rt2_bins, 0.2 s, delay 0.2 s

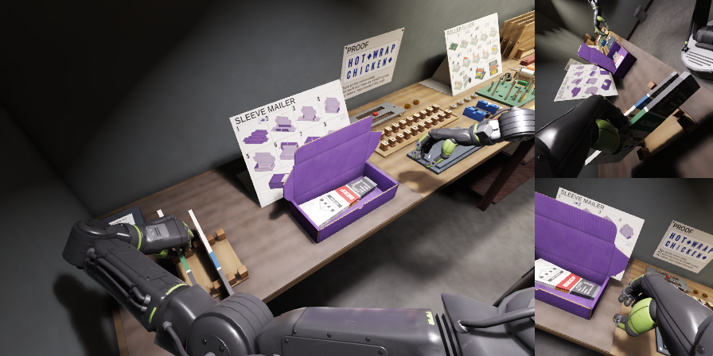R 430 -249 943, 16 34 -93, 99 -5 16, 22, tips 15 28 124, 21 65 125, 4 65 126, -13 66 121, -27 68 109. L 548 465 935, 31 -5 -95, 2 100 -4, 5, tips 15 -35 124, 21 -54 126, 4 -54 126, -13 -55 121, -28 -50 110. Base. Camera 116 441 1495, 64 -34 -69, -52 -85 -7

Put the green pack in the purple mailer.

0 128 128 128 128 128 128 196 128 128 128 128 128 128 128 128 128 128 128 128 128 128 128 125 112 142 125 124 144 255 128 128 128 128 128 128 128 128 128 128 128 128 128 128 128 128 128 128
